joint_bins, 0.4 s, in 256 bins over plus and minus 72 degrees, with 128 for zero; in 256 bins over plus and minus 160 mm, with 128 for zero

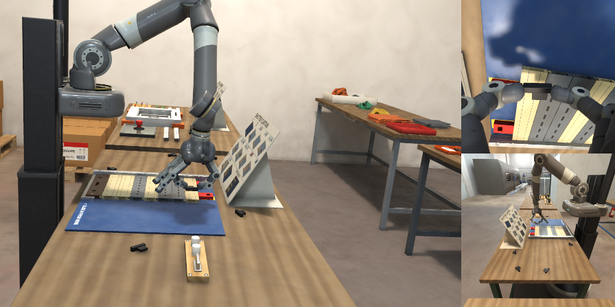R joints -1 51 -39 124 52 46 77, 391 -197 52, -6 15 -99, -100 -5 5, 33, tips 0 -30 158, 30 113 166, 0 27 160, -30 115 165. Torso joints 907. Base. Camera 142 -1707 541, 23 95 -23, 97 -22 9

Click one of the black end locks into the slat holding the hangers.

137 138 129 119 133 131 130 31 128 128 128 128 128 128 128 128 128 128 128 128 128 128 128 128
